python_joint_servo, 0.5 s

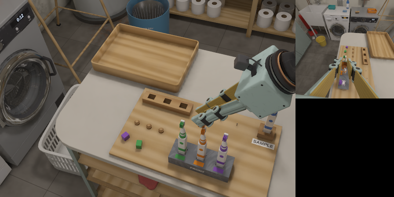R joints -23 19 128 72 -11 130, 743 235 1147, 61 6 -79, -1 -100 -8, 21. Torso joints 159. Camera 629 723 1839, 30 -55 -78, -91 -40 -8
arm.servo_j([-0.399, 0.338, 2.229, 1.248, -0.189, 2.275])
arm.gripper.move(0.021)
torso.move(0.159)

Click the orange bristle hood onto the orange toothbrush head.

arm.servo_j([-0.396, 0.347, 2.230, 1.222, -0.185, 2.299])
arm.gripper.move(0.011)
